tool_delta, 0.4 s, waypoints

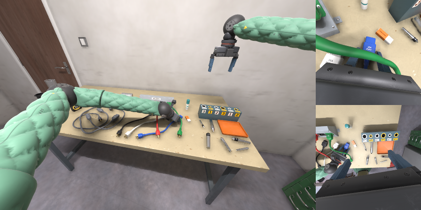R 371 167 642, 0 100 0, 100 0 -1, 110. L 143 520 607, 52 73 44, 64 0 -76, 48. Camera 539, 0 55 84, 100 0 0

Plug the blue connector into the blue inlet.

R500500500500500500500 L501499503
